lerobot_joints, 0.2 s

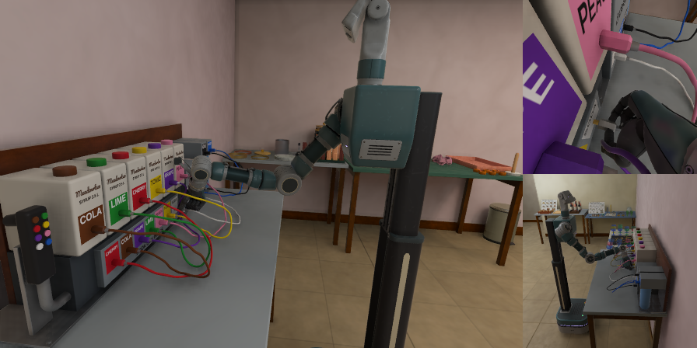R joints 37 0 -21 68 -15 -90 125, 677 -102 877, 48 26 -84, -7 -94 -33, 4, tips 16 33 107, 18 58 108, 7 45 63, -10 43 56, -22 42 50. Torso joints 781. Base. Camera 266 897 1290, 10 -97 -23, -99 -11 3
{"j1.pos": 36.6, "j2.pos": -0.4, "j3.pos": -21.3, "j4.pos": 68.2, "j5.pos": -14.7, "j6.pos": -90.0, "j7.pos": 124.9, "grip.pos": 4, "thumb_x.pos": 15.7, "thumb_y.pos": 32.8, "thumb_z.pos": 107.1, "index_x.pos": 18.2, "index_y.pos": 57.8, "index_z.pos": 108.1, "middle_x.pos": 6.6, "middle_y.pos": 45.1, "middle_z.pos": 62.7, "ring_x.pos": -9.8, "ring_y.pos": 42.8, "ring_z.pos": 55.8, "little_x.pos": -22.1, "little_y.pos": 42.2, "little_z.pos": 50.4, "t1.pos": 780.5, "forward.pos": 0.0, "left.pos": 0.0, "turn_left.pos": 0.0}

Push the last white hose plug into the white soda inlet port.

{"j1.pos": 36.6, "j2.pos": -0.5, "j3.pos": -21.5, "j4.pos": 67.6, "j5.pos": -15.9, "j6.pos": -87.6, "j7.pos": 126.7, "grip.pos": 0, "thumb_x.pos": 19.3, "thumb_y.pos": 49.8, "thumb_z.pos": 97.1, "index_x.pos": 21.7, "index_y.pos": 40.8, "index_z.pos": 98.1, "middle_x.pos": 6.6, "middle_y.pos": 44.9, "middle_z.pos": 61.9, "ring_x.pos": -10.0, "ring_y.pos": 42.8, "ring_z.pos": 56.0, "little_x.pos": -21.5, "little_y.pos": 41.7, "little_z.pos": 50.9, "t1.pos": 780.6, "forward.pos": 0.1, "left.pos": 0.0, "turn_left.pos": 0.0}
